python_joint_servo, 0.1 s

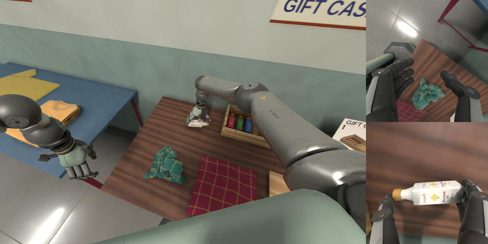R joints 80 16 -111 40 -67 11 44, 672 -239 844, 1 1 -100, 27 96 1, 126, tips 0 -78 144, 23 77 145, 0 77 145, -23 71 148. L joints 123 58 -131 128 -70 6 -26, 411 302 1014, -1 0 -100, 100 -1 -1, 56, tips 0 38 145, 23 -36 146, 0 -36 146, -23 -36 146. Torso joints 810. Base. Head -12 50. Camera 132 -15 1532, 63 -14 -77, -21 -98 0
right.servo_j([1.399, 0.278, -1.935, 0.694, -1.162, 0.201, 0.767])
right.gripper.move(0.126)
right.move_thumb(0.000, -0.078, 0.144)
right.move_index(0.023, 0.077, 0.145)
right.move_middle(0.000, 0.077, 0.145)
right.move_ring(-0.023, 0.071, 0.148)
left.servo_j([2.146, 1.017, -2.289, 2.240, -1.229, 0.098, -0.449])
left.gripper.move(0.056)
left.move_thumb(0.000, 0.038, 0.145)
left.move_index(0.023, -0.036, 0.146)
left.move_middle(0.000, -0.036, 0.146)
left.move_ring(-0.023, -0.036, 0.146)
torso.move(0.810)
base.move(0.000, 0.000, 0.000)
head.move(-0.210, 0.871)

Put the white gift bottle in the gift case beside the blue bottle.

right.servo_j([1.474, 0.340, -1.890, 0.820, -1.236, 0.169, 0.797])
right.gripper.move(0.123)
right.move_thumb(0.000, -0.065, 0.149)
right.move_index(0.023, 0.069, 0.148)
right.move_middle(0.000, 0.068, 0.148)
right.move_ring(-0.023, 0.070, 0.148)
left.servo_j([2.147, 1.019, -2.289, 2.242, -1.230, 0.097, -0.448])
left.gripper.move(0.055)
